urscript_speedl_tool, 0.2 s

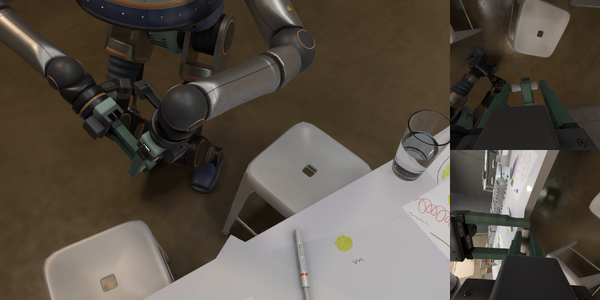R -147 728 480, 67 46 -59, -42 88 21, 12. L -144 722 482, -38 91 19, -68 -14 -72, 56. Camera 823, 0 82 58, 100 0 0

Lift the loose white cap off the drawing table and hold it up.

speedl(in_tool([0.000, 0.000, 0.000, 0.00, 0.00, 0.00]), a=5) # right
rq_move(255) # right
speedl(in_tool([0.000, 0.000, 0.000, 0.00, 0.00, 0.00]), a=5) # left
rq_move(58) # left
